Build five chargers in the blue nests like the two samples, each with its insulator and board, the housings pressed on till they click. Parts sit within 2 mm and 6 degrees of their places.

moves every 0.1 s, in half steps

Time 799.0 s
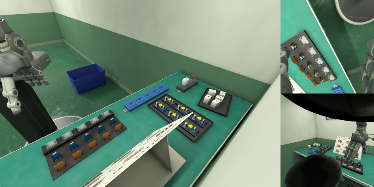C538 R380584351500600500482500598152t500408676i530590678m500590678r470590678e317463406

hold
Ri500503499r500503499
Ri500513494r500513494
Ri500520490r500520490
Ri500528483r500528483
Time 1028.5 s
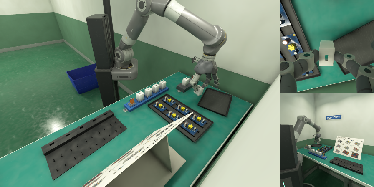C538 R581611402504600501594496533023t500474675i530596676m500521677r470600675e503511458

R381500492501548502500
R381500492501550502500
R381498492501548502500
R381498492501548502500
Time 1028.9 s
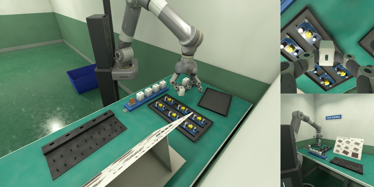C538 R554611401505600500600495496023t500474675i530595676m500521677r470599675e488503467

R381500492501548502500
R381500492500548503500
R382500490500548503500
R381500492501546502500
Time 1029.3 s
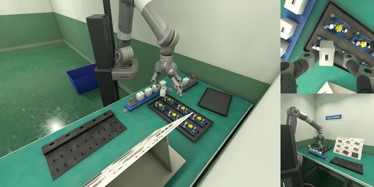C538 R527611399504600498591495459023t500474675i530595676m500521677r470599675e477498475

R381500492501542502500
R383498491501540502500
R388498492501534502500
R397500493500530503500
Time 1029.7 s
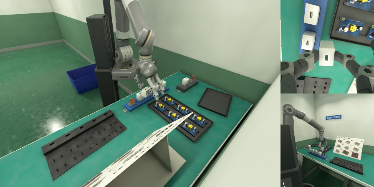C538 R501611397504600497574495433023t500474675i530595676m500521677r470599675e468497481

R413502493500524503500
R427504495501518502500
R447508494501510502500
R463512496500504503500
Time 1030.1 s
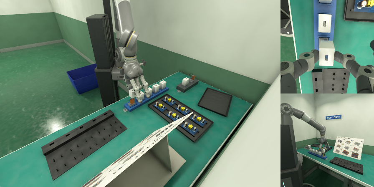C538 R484612396504600497564496423023t500474675i530595676m500521677r470599675e465496483

R482510499500502503500
hold
hold
R502498499
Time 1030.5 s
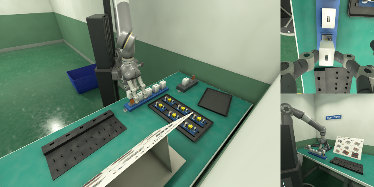C538 R482614396502600497563496422023t500474675i530595676m500521677r470599675e465496483

hold
R502508499501498502500
R503516498
R502524496501498502500
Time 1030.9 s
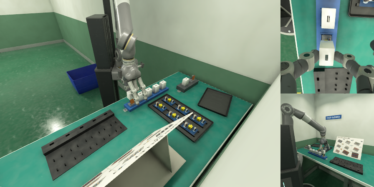C538 R482615395502600498564497423023t500474675i530595676m500521677r470599675e466496481

R502528499
R500528500
R500526500
R500524500
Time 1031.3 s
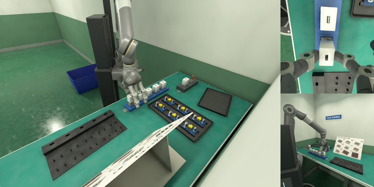C538 R482621395501600498564498423023t500474675i530595676m500521677r470599675e468497477

R500520500
R498512501
R498504501
hold
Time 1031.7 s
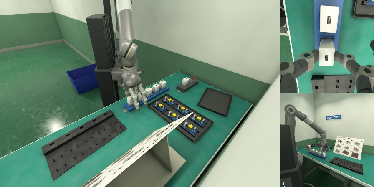C538 R482624395501600498564498423023t500474675i530595676m500521677r470599675e469497476

hold
R500502500
R500506500
R500508500
R500510500
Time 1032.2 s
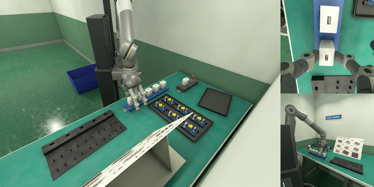C538 R482626395501600498564498423023t500474675i530595676m500521677r470599675e470498475

R500510500
R500512500
R500516500
R500520500
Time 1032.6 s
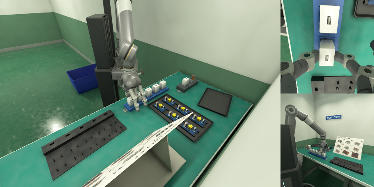C538 R482626395501600498564497423023t500475675i530595676m500521677r470599675e470498474

R500524500
R502500499
hold
hold
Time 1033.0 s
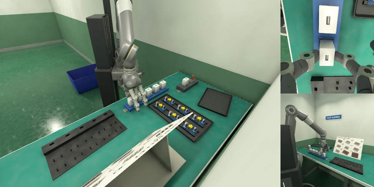C538 R482626395501600498564498423023t500475675i530595676m500521677r470599675e470498475

hold
hold
hold
hold
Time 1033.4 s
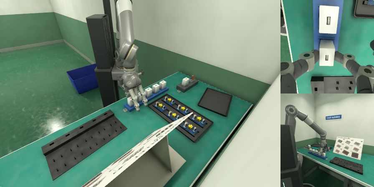C538 R482626395501600498564498423023t500475675i530595676m500521677r470599675e470498475

hold
R500500500t500518494m500472488r500499500
R500498500t500507498m500489496
R500498500t500499500m500501500r500501500
Rt500498500m500502500r500501500
Rt500497500m500502500
Rt500496500m500503500
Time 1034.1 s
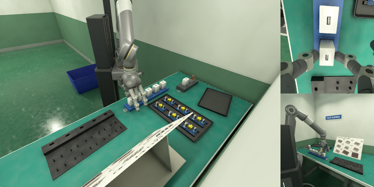C538 R482626395501600498564498423029t500471675i530595676m500524678r470599675e470498475

Rt500493500i500514493m500508500r500511493
Ri500517491m500507500r500518488
R500498500t500498500i500517490r500518487
R500480500i500516489r500514489
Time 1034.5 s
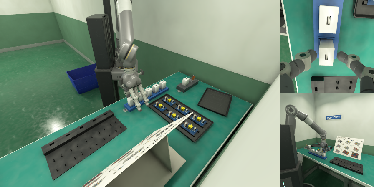C538 R482625395501600498564498423041t500466675i530612667m500531678r470616664e470498475

R500458500t500501501i500514490r500509493
R498436501t500500501i500510492r500506495
R498422501
R498414504i500503497r500502499
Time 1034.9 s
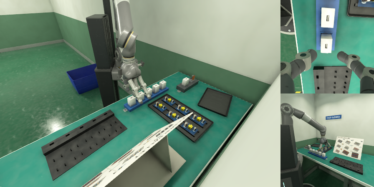C538 R482610395502600497564497423041t500466676i530622660m500531678r470623658e465496483

R495412509
R487422516
R480440523
R476466527
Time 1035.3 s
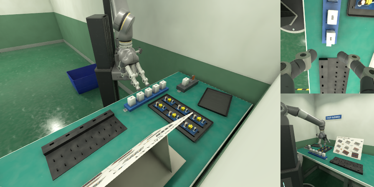C538 R479594399502600497564497423042t500466676i530622659m500531678r470625657e459496493

R476486527
R484498518
R495500507
hold
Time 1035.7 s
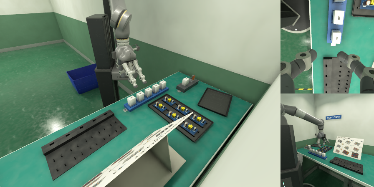C538 R476594403502600498564497423042t500466676i530622659m500531678r470625657e456496497

hold
hold
hold
hold
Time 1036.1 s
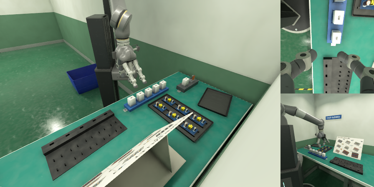C538 R476594403501600498564498423042t500466676i530622659m500531678r470625657e456496497

hold
hold
hold
hold
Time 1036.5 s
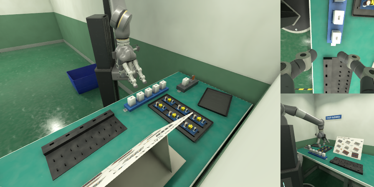C538 R476594403501600498564498423042t500466676i530622659m500531678r470625657e456496497

done
